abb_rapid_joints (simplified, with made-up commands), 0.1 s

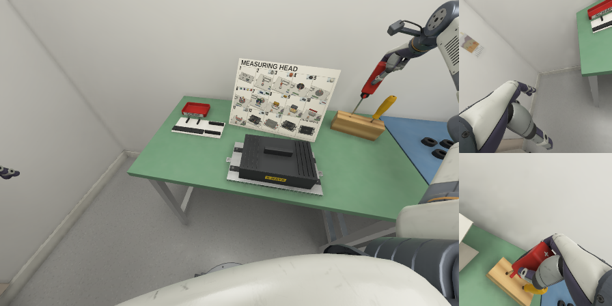R joints 104 66 -82 43 73 -71 7, 586 -720 246, 1 -2 -100, 85 -53 2, 31, tips 34 22 123, 21 71 126, 5 66 124, -11 43 56, -22 41 51. L joints 128 105 -104 128 75 -83 35, 395 455 188, 0 1 -100, -98 -20 0, 96, tips 15 12 123, 23 -106 124, 7 -106 126, -10 -41 66, -22 -39 59. Torso joints 619. Base. Head -13 49. Camera 126 -18 508, 64 -15 -76, -23 -97 0
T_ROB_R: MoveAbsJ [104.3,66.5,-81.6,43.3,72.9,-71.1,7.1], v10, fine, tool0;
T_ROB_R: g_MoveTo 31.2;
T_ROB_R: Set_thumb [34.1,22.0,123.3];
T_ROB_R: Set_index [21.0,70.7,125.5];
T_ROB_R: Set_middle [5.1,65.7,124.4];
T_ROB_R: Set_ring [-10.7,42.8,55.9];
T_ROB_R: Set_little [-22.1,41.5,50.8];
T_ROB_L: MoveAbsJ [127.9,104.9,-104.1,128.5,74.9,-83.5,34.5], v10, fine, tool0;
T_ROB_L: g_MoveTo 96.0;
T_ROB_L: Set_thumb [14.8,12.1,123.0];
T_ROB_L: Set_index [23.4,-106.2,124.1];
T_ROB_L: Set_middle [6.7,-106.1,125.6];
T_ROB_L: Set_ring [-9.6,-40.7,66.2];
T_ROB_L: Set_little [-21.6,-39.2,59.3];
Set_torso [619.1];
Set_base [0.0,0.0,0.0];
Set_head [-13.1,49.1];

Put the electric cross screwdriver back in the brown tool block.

T_ROB_R: MoveAbsJ [104.2,66.3,-81.1,42.4,73.8,-71.1,5.5], v40, fine, tool0;
T_ROB_R: g_MoveTo 16.4;
T_ROB_R: Set_thumb [27.8,60.6,108.8];
T_ROB_R: Set_index [21.3,48.6,118.6];
T_ROB_R: Set_middle [5.2,51.1,117.7];
T_ROB_R: Set_ring [-10.3,42.4,56.0];
T_ROB_R: Set_little [-21.5,41.5,50.9];
T_ROB_L: MoveAbsJ [127.9,105.0,-104.1,128.5,74.9,-83.5,34.4], v10, fine, tool0;
T_ROB_L: Set_thumb [14.9,12.2,123.2];
T_ROB_L: Set_index [23.4,-106.1,124.2];
T_ROB_L: Set_middle [6.7,-106.3,125.6];
T_ROB_L: Set_ring [-9.6,-40.7,66.3];
T_ROB_L: Set_little [-21.5,-39.2,59.3];
Set_base [0.0,-0.1,0.0];
